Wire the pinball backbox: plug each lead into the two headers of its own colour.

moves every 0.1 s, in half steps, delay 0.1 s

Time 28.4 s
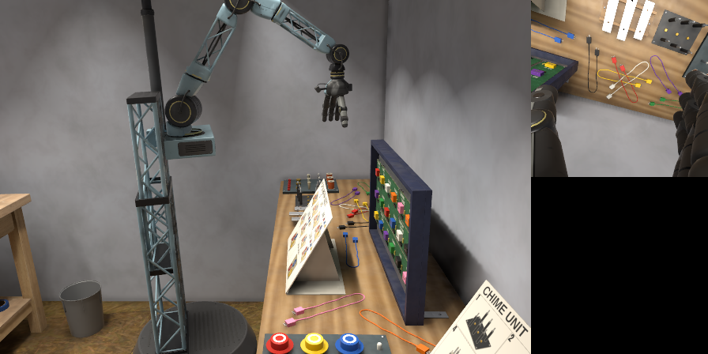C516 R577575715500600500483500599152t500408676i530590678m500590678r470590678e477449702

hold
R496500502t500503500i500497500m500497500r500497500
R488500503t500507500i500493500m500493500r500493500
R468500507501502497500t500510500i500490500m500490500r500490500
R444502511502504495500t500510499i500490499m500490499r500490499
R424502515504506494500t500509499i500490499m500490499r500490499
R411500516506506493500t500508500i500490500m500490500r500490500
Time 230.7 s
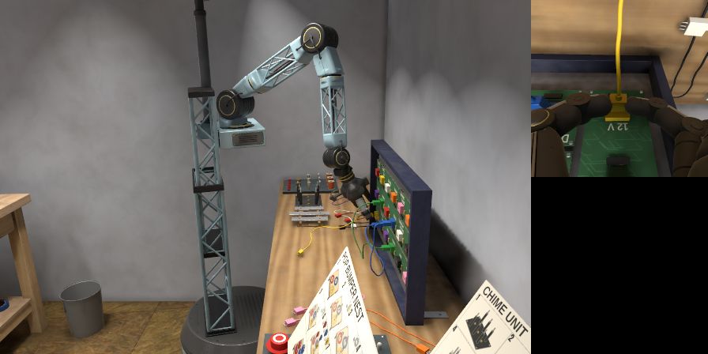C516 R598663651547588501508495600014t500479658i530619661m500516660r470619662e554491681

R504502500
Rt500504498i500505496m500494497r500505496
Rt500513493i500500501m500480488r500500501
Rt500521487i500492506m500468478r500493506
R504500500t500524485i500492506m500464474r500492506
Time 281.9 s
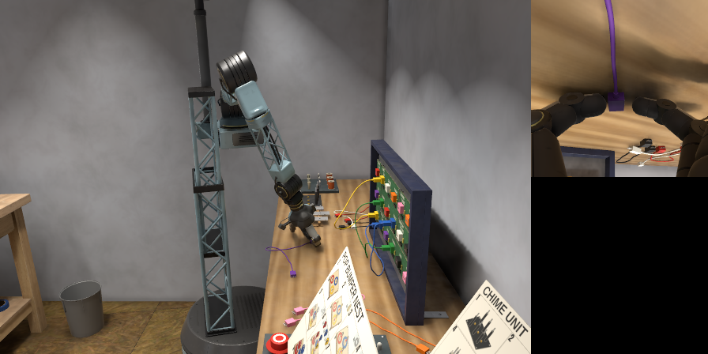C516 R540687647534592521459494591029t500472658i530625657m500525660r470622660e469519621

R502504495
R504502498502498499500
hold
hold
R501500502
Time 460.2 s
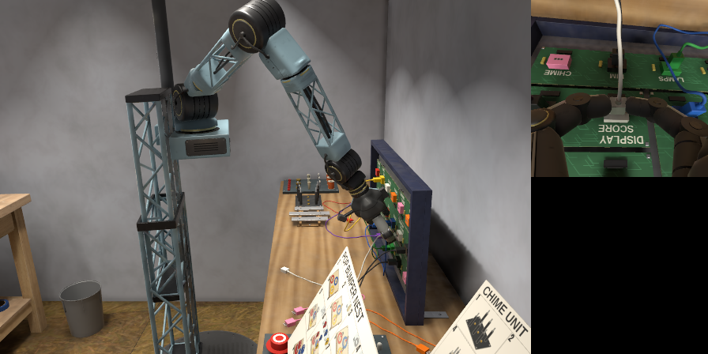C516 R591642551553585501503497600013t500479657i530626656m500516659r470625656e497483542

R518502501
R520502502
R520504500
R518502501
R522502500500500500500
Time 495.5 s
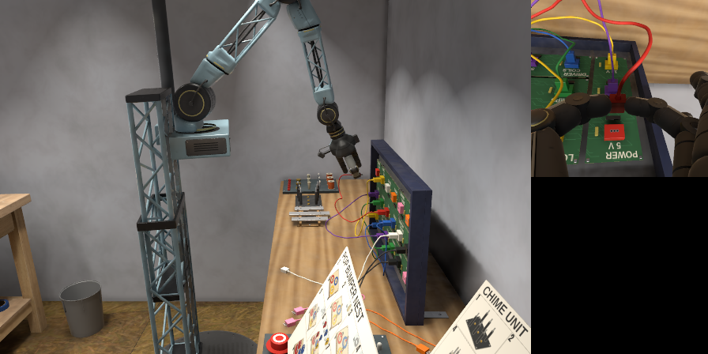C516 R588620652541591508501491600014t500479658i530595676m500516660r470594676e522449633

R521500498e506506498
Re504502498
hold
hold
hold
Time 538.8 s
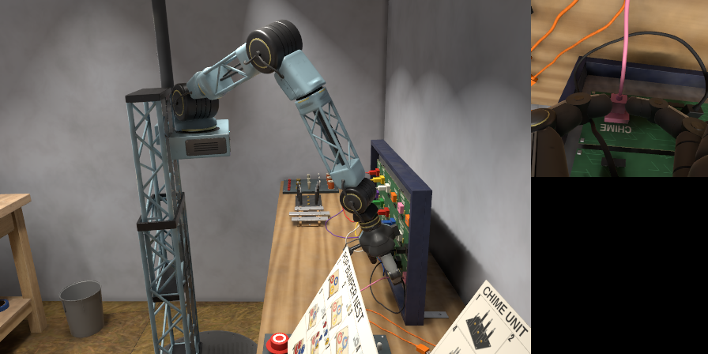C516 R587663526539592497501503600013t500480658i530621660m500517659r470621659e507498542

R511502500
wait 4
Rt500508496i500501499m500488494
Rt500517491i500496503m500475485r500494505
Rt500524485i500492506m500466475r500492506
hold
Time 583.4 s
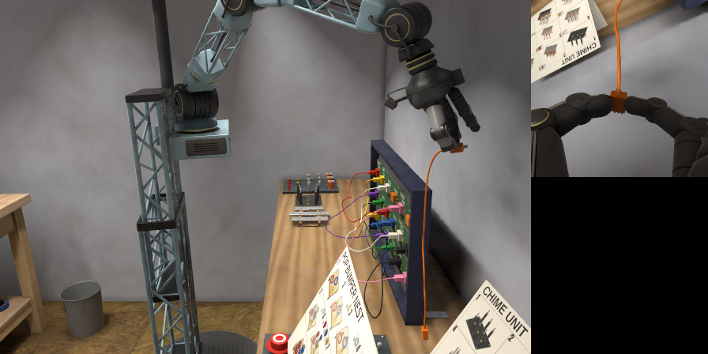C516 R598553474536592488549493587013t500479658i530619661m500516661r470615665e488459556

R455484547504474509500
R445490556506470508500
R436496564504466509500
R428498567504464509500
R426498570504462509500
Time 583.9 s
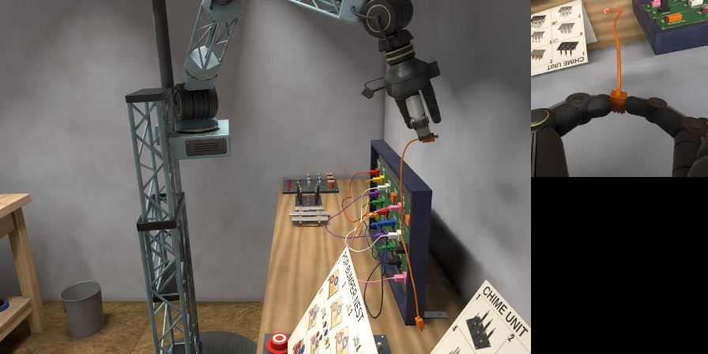C516 R585550487532595498525494597013t500479658i530619661m500516661r470615665e476449560

R426500570504464509500
R423504569502468510500
R424506567501474508500
R425510564502480506500
R425514558502486504500
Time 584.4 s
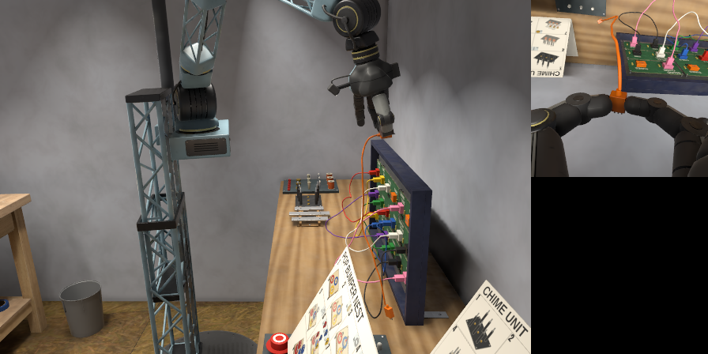C516 R566551505525597506499494600013t500479658i530619661m500516661r470615665e463439568

R425516558502490504500
R424514556502492504500
R425514558502492504500
R428516556502492504500
R437524561500492504500
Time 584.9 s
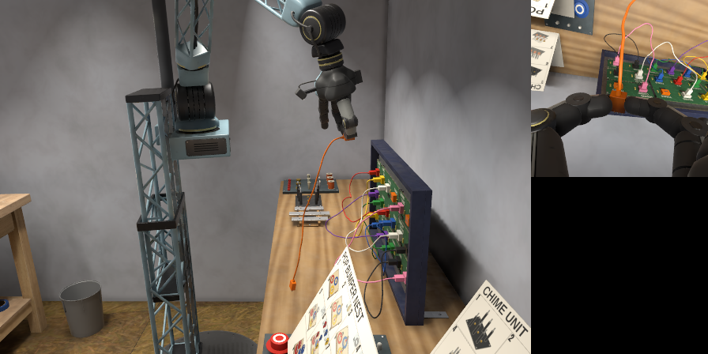C516 R546555520522597509490493599013t500479658i530619661m500516661r470615665e453430579

R450532567500494504500
R471544580502496504500
R487556588
R498566592
R503568594
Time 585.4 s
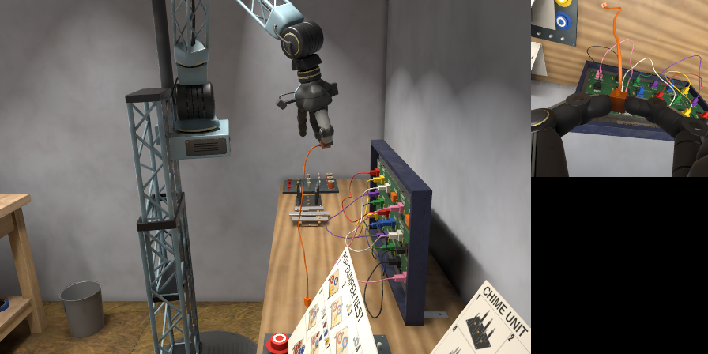C516 R537566539520598509487493599013t500479658i530619661m500516661r470615665e452426587

R505568595
R505568595500498500500
R504572592
R502576586500498500500
R500582578501494497500
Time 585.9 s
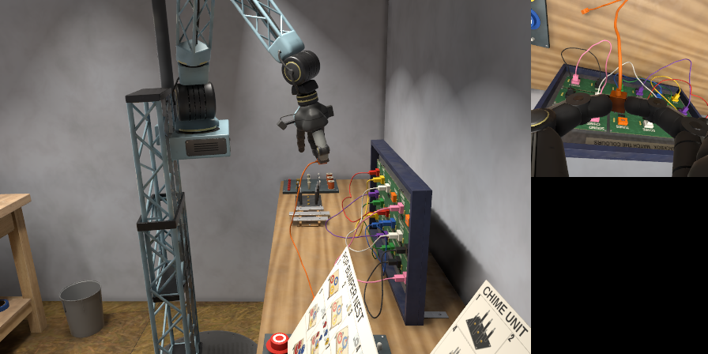C516 R539584563520598509486493599013t500479658i530619661m500516661r470615665e459427587

R499588570501490497500
R498596562501488497500
R499600559501488497500
R496602558500488496500
R495602556500488496500
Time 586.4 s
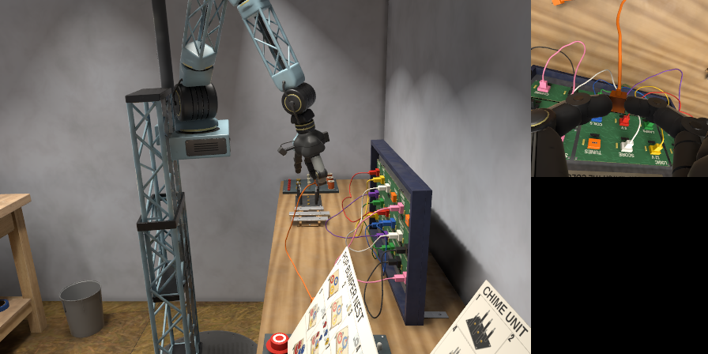C516 R538608580521597512477493597013t500479658i530619661m500516661r470615665e475438575

R495600556501488497500
R498600557501488497500
R496600558499488498500
R494600557498486496500e603586482
R495600554500488496500
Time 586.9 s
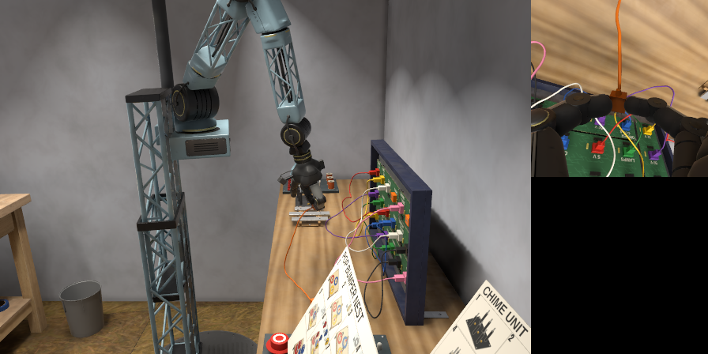C516 R537634594522596515466493594013t500479658i530619661m500516661r470615665e501457568

R493600551501490497500
R494596548502494495500
R491594545502496495500
R488592538501498493500e559612475
R488592533501500493500e548618471
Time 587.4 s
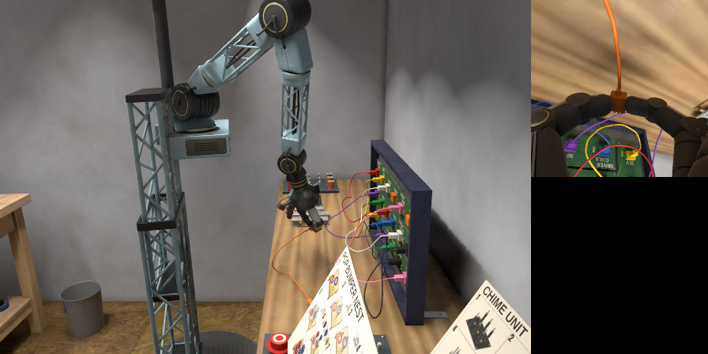C516 R536659607525595518460493591013t500479658i530619661m500516661r470615665e521484563

R488588533501500493500
R490584533502500495500
R491572525502500495500
R495558515e513580484
R496542506e505556487
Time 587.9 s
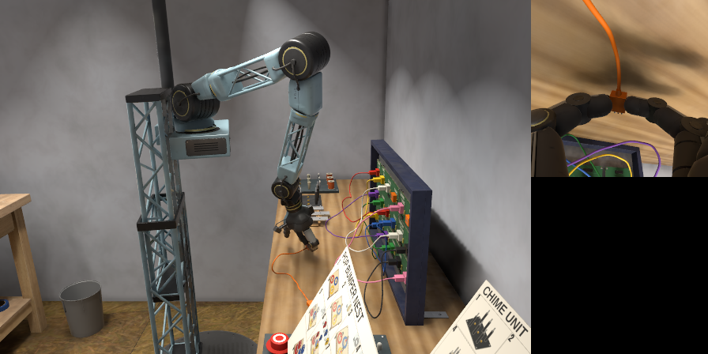C516 R533680614530593519459494591013t500479658i530619661m500516661r470615665e529510558

R499532503e506536493
R500522500e506522500
R500514500
R502506499
hold
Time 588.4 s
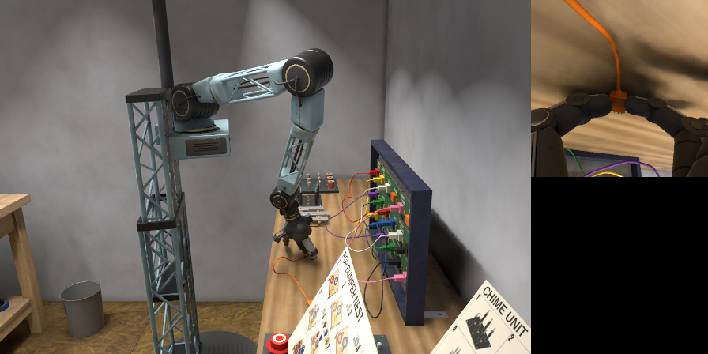C516 R533686615530593519459494591013t500479658i530619661m500516661r470615665e530516557

hold
Rt500502499i500502498m500496499r500502499
R500502500t500500499i500501500m500499500r500501500
Rt500499500i500500501m500501500
Ri500498501
Rt500498500i500499500m500502500r500499501
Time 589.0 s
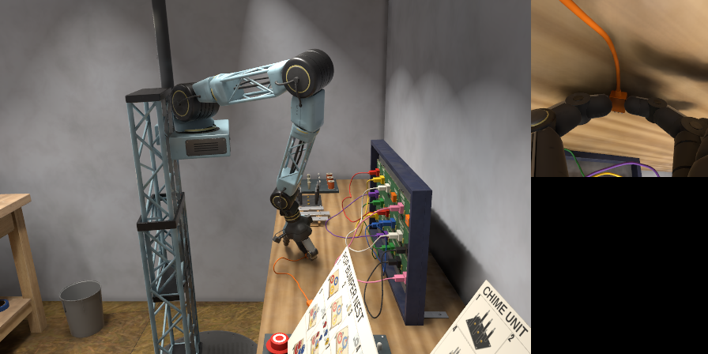C516 R533686615530593519459494591014t500479657i530621660m500516661r470615665e530517557

Ri500500499m500502500
Rt500495500i500501499m500505500r500501499
Rt500493500i500503498m500508499r500505496
Ri500504498r500508494
Rt500497500i500503497r500508493
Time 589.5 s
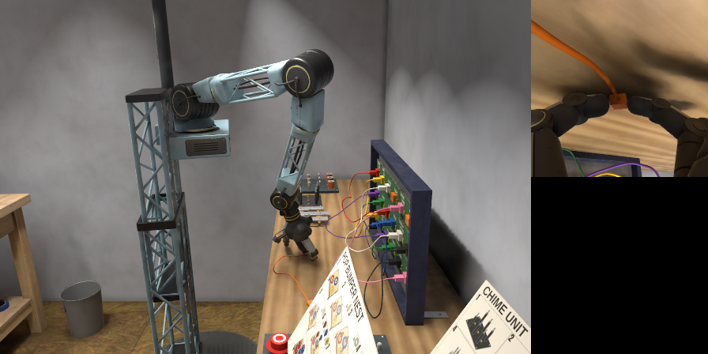C516 R533687615530593519459494591025t500474657i530622659m500522661r470617664e530517557

Rt500500501
Ri500501499r500504496
Ri500505496r500505496
Ri500505496
hold
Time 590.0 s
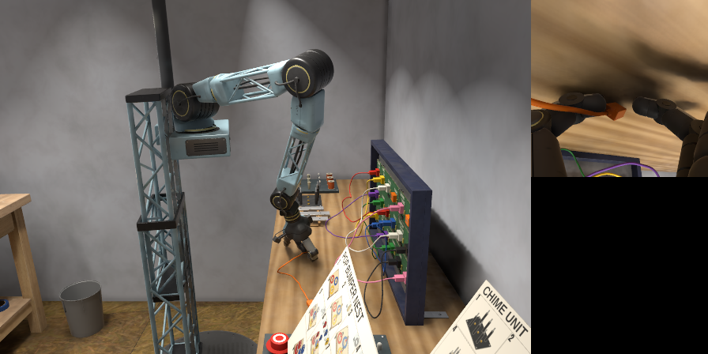C516 R533687615530593519459494591030t500472658i530623659m500525660r470622659e530517557

hold
hold
hold
Ri500502498
hold
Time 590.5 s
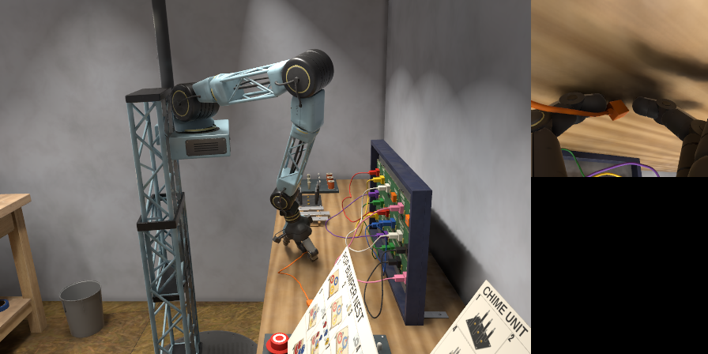C516 R533687615530593519459494591030t500472658i530623658m500525660r470625657e530517557

hold
hold
hold
hold
R502500499502494499500
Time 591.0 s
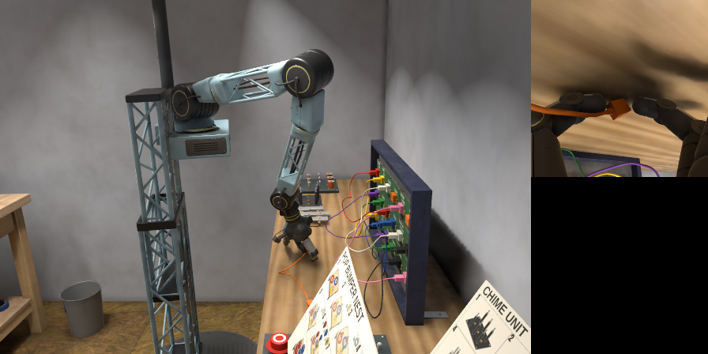C516 R533687615530593519459494591030t500472658i530623659m500525660r470625657e530517557

R503500497501486497500
R508500492501472497500
R511500491501458497500
R514498487503452497500
R513496486505448496500e462490462
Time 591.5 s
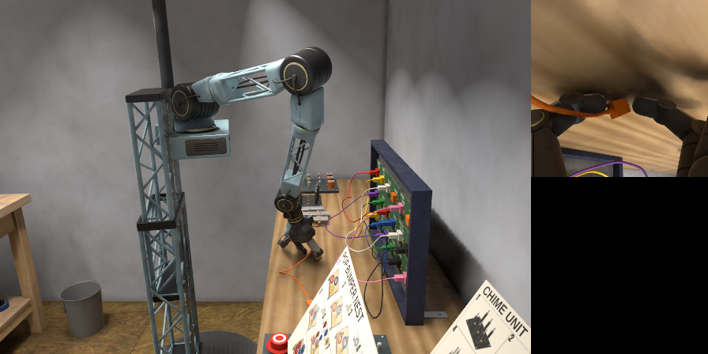C516 R535686613526592528436494577030t500473658i530623659m500525660r470625657e528514555

R511488485505448496500
R507482486505448496500e458482463
R505476487504450498500e449484456
R506476489504452498500e431496438
R505480487504464498500
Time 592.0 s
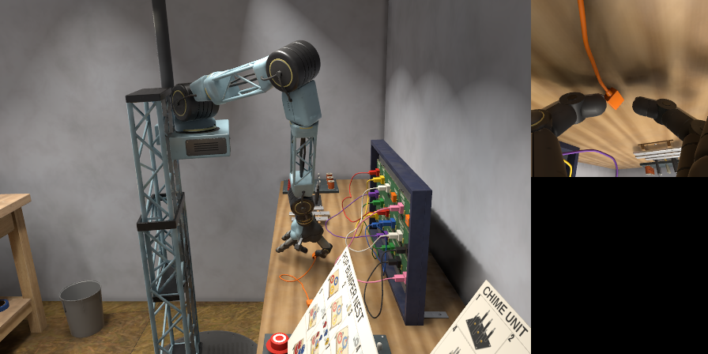C516 R536682610513591540409495541030t500473658i530623659m500525660r470625656e516510544

R503488492502478499500
R501494497502490499500
hold
hold
hold
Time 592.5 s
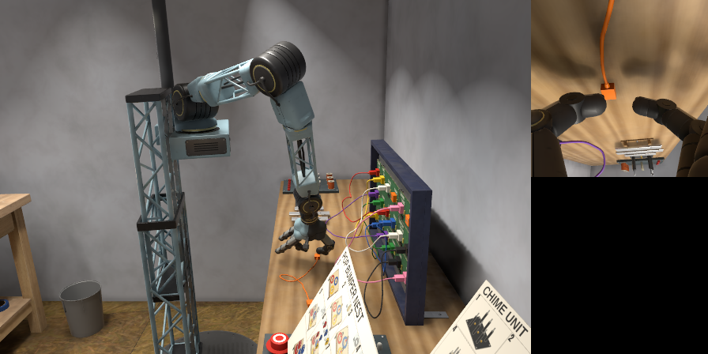C516 R536680609509590542405495531030t500473658i530623659m500525660r470625656e508512538

R506504504500494500500
R511508506501486502500e490526487
R518514507501476502500e484540478
R522518506499472503500e484554478
R521520509498474501500e491548484
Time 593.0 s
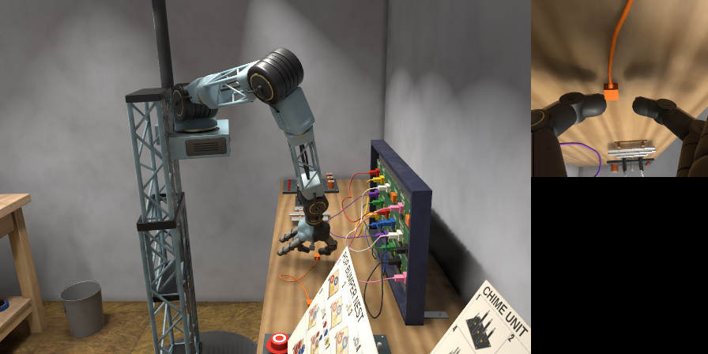C516 R539683610501590543402494517030t500473658i530623659m500525660r470625656e506519534

R516522508500482500500e499542492
R508520508e504532498
R503520507500498500500e504522498
R500514506e502518499
R500510504e499516498
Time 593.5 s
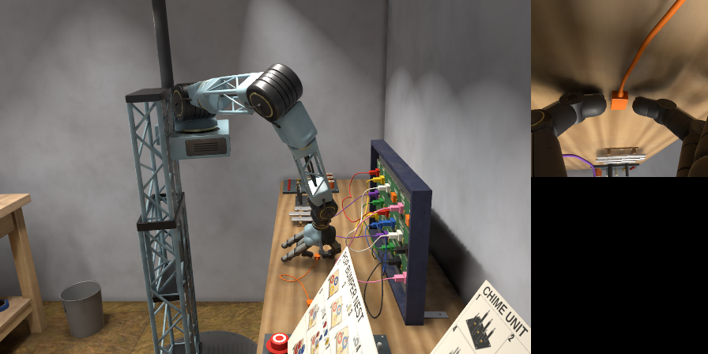C516 R541687612498590543401494508030t500473658i530623659m500525660r470625656e506527533

R501506502
hold
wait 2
Rt500503500i500502498m500496500
Rt500505500m500495500
Rm500495500
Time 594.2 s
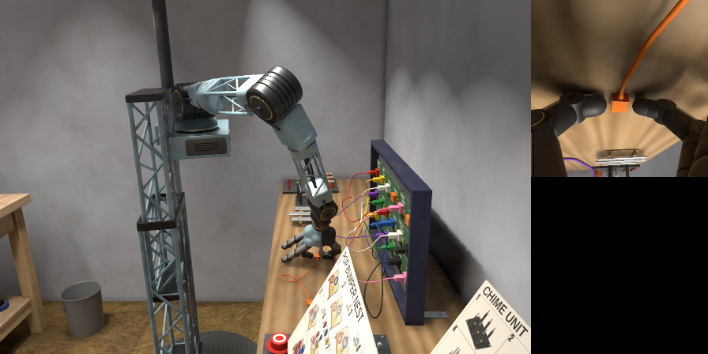C516 R541688612498590543401494509027t500474658i530623659m500524660r470625656e506528533

Rt500504500m500495500
Rt500503500m500495500
Rt500503500m500495500
Rt500499499m500499499
Rt500501498i500500499m500497498r500497503
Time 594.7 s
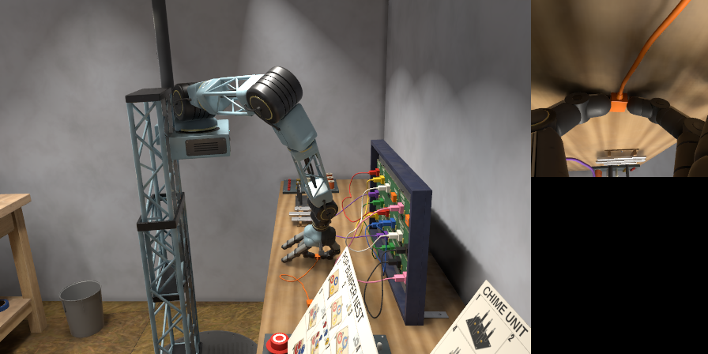C516 R541688612498590543401494509017t500478659i530623659m500518661r470625656e506528533

Ri500496503m500496497r500493506
Rt500503499i500493505m500495498r500493506
Rt500503499i500493506r500492506
Ri500494505r500492506
R503504501i500494504r500492506
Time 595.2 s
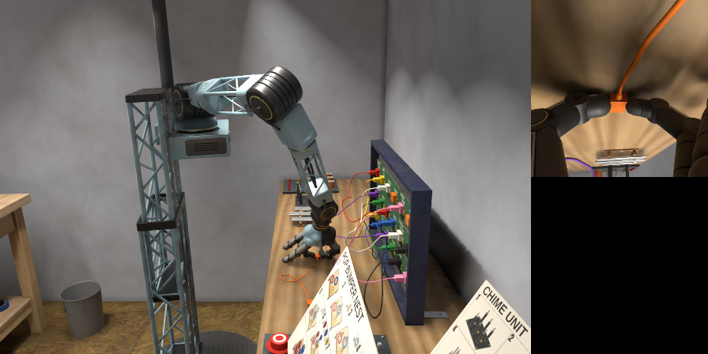C516 R541688612497590543401492509016t500478658i530617663m500517660r470617664e506528533

Ri500494504m500495498r500492505
Ri500493505r500492505
R502500499t500505497i500492506m500491496r500495503
R502496499t500509496m500486493r500494503
R501484497501500497500t500510495m500485492r500494503
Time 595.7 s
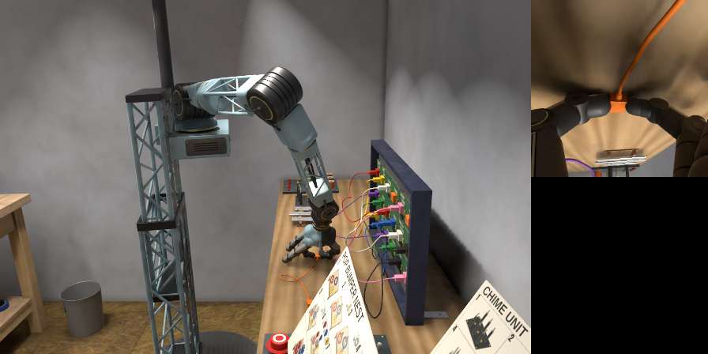C516 R541688612496590543401492509015t500478657i530617664m500517659r470606671e505528533

R500470496501502497500t500510495i500492506m500485492r500493504
R498454494497508499500t500510495i500492505r500493503e489450500
R494446492494520500500i500495503r500494503
R492440490491528499500i500498501
R489438489492536501500i500496502
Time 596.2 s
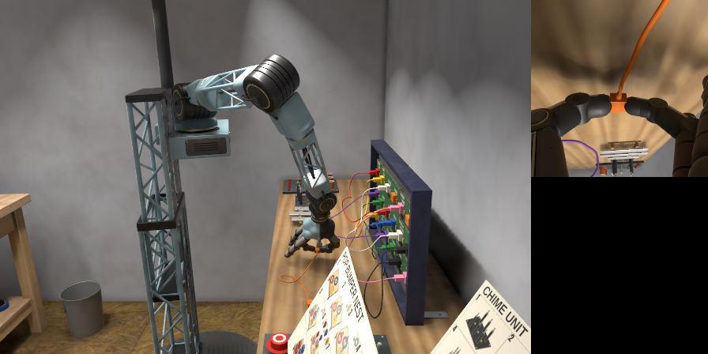C516 R540678611501592540402493518014t500479657i530606671m500516659r470596675e507512537

R487436490491540504500
R487434486492546506500t500510495i500495502r500499500
R492426482493552505500i500495502
R497420473495558504500i500495502
R505418465494560502500i500494503
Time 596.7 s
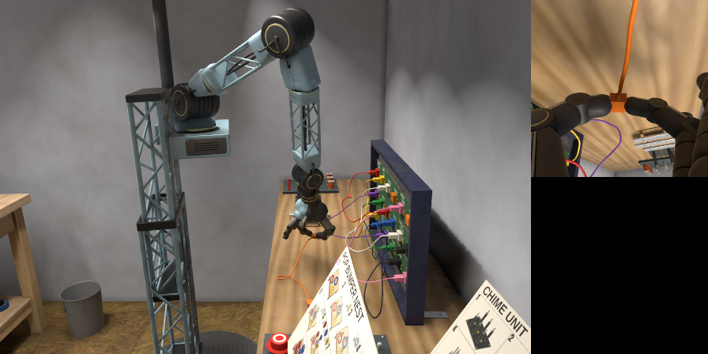C516 R538660607513594531417493556014t500479657i530600674m500516659r470594676e516480561

R512420462496560502500
R517422463500560500500
R516424456502562499500
R516424456503560497500
R520424459504558494500
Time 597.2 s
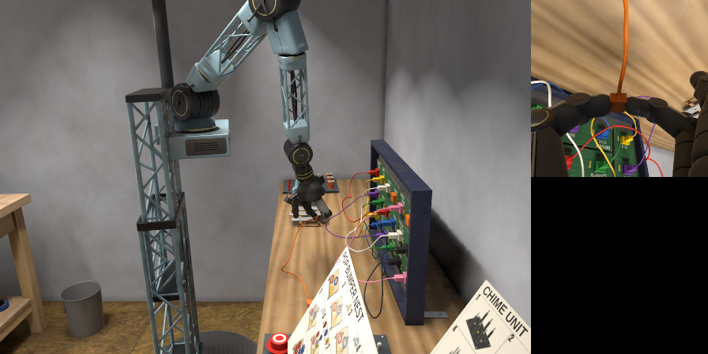C516 R541640596527594519458493591014t500479657i530595677m500516659r470594676e505459570

R523424458506556493500
R532432456505550491500
R548446454500538489500
R566462455497524488500
R578476458
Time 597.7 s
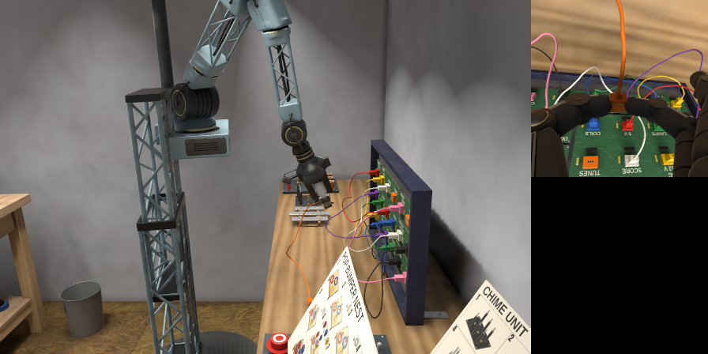C516 R550623585540591507499492600014t500479657i530595677m500516659r470594676e494447575

R580486464
R574494475
R564498488499500498500
R557500496
R547500498
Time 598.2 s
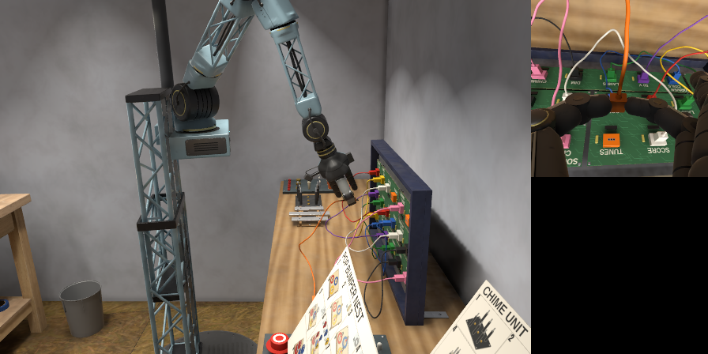C516 R568620578542590506501493600014t500479657i530595677m500516659r470594676e497451573

R530502498
R515502500
R506500500
hold
hold
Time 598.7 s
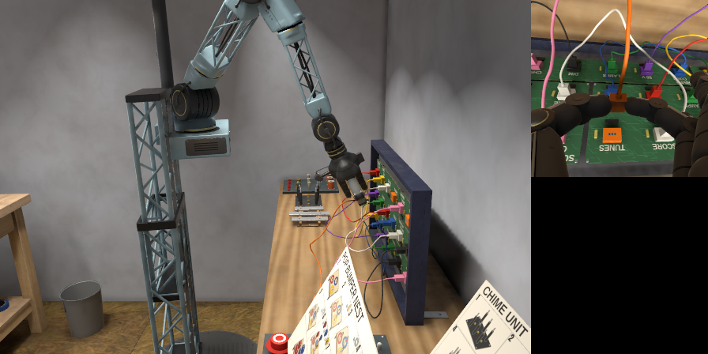C516 R574620578543590506501493600014t500479657i530595677m500516659r470594676e498452573

hold
Ri500510495r500509496
Rr500510495
Ri500510495r500510495
Ri500510494r500510494
Ri500510494r500510494
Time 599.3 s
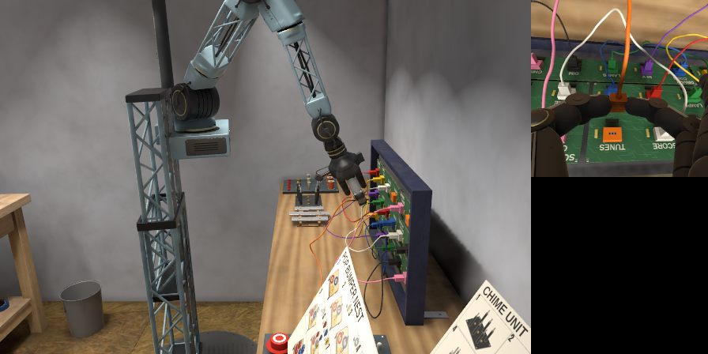C516 R574620578543590506501493600014t500479657i530606671m500516659r470606671e499452573

Ri500509494r500510494
Ri500509493r500509493
Ri500508494r500509493
hold
hold
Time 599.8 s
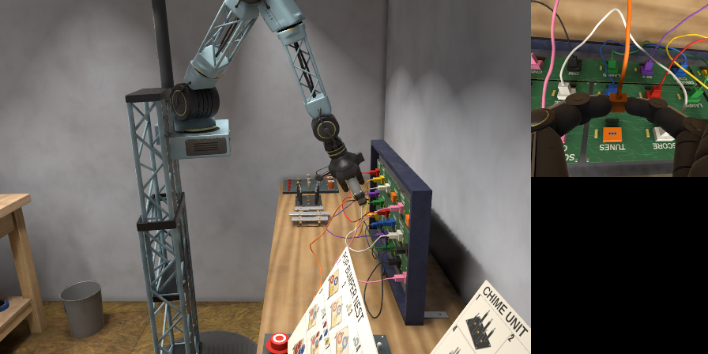C516 R574620578543590506501493600014t500479657i530620661m500516659r470620661e499452573

R509502501
R519502499
R530500498501500502500
R536500498
R542500497499502503500
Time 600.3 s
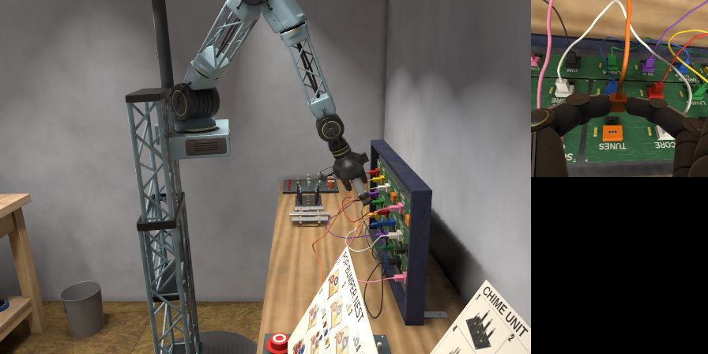C516 R579620577542591506501493600014t500479657i530621661m500516659r470621660e500453572

R540502498
R536500498
R523500499
R514500498
hold
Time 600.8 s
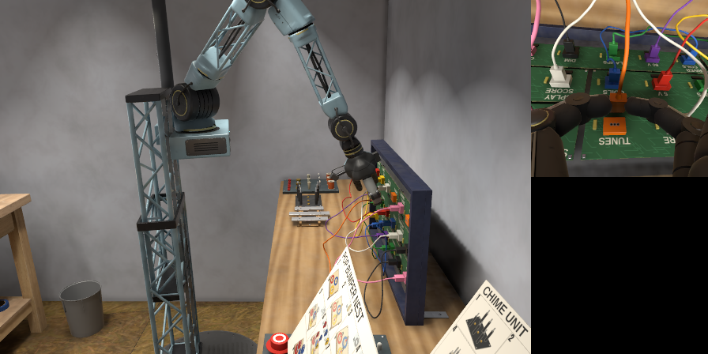C516 R586621577541591505502493600014t500479657i530621661m500516659r470621660e504455573

hold
R500498500
hold
hold
hold
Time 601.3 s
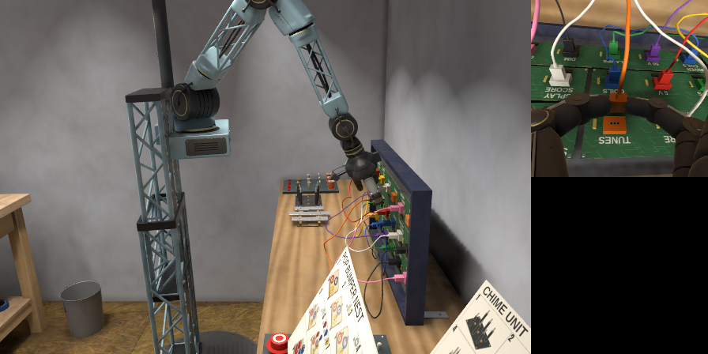C516 R587620577541591505502494600014t500479657i530621661m500516659r470621660e504455574

hold
hold
hold
hold
hold
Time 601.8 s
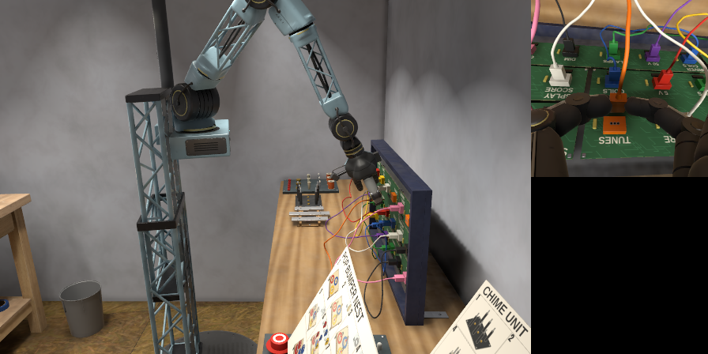C516 R587620577541591505502494600014t500479657i530621661m500516659r470621660e504455574

hold
hold
hold
R511492500497506503500
R521486498494512507500
R527486502
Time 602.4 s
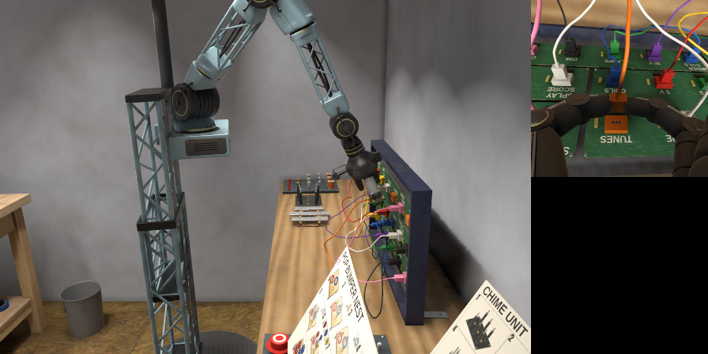C516 R588619576540592502506495600014t500479657i530621661m500516659r470621660e506454578

R520494500497504503500
R514500496
R512500497
R511500500
R511500500
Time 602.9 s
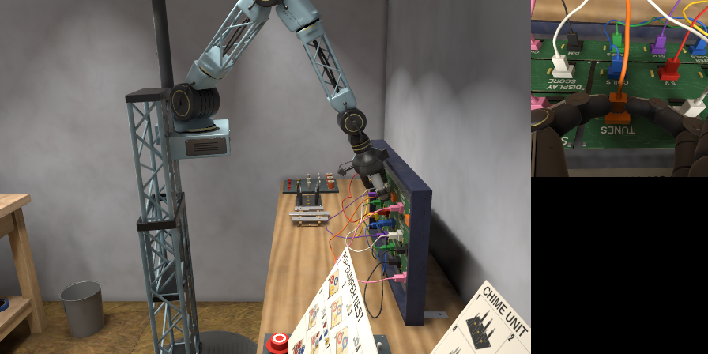C516 R592618576539592500508497600014t500479657i530621661m500516659r470621660e509454581

R511502500500498500500
R510502498500496500500
R508502499500496500500
hold
hold
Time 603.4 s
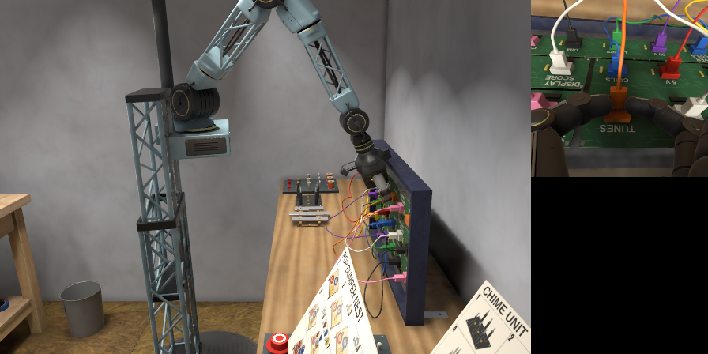C516 R594619576538592501506497600012t500480658i530621661m500516659r470621659e509455580

Ri500503497r500505496
Rr500506495
Ri500503497r500507493
Rr500502498
Rr500502498
hold
